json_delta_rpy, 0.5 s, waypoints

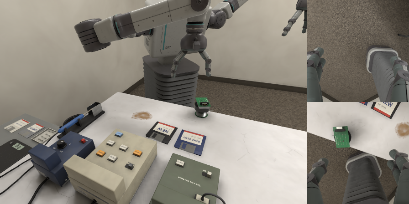R 520 -141 916, 1 0 -100, -37 -93 0, 120, tips 0 -69 146, 12 69 147, -12 68 147. L 495 425 1025, 0 0 -100, 0 -100 0, 126, tips 0 75 145, 12 -74 147, -12 -74 147. Camera 1026 -464 1138, -82 26 -51, 33 94 -4

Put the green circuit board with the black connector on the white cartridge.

{"right": {"position": {"x": -20.9, "y": -13.0, "z": 22.9}, "rotation": {"roll": -0.1, "pitch": 0.5, "yaw": 0.0}, "grip": 1.00, "thumb": {"thumb_x": 0.0, "thumb_y": -6.1, "thumb_z": 0.1}, "index": {"index_x": 0.0, "index_y": 4.5, "index_z": -0.6}, "middle": {"middle_x": 0.0, "middle_y": 5.6, "middle_z": -0.4}}, "left": {"position": {"x": 0.6, "y": -0.1, "z": -0.1}, "rotation": {"roll": 0.1, "pitch": -0.1, "yaw": 0.0}}}
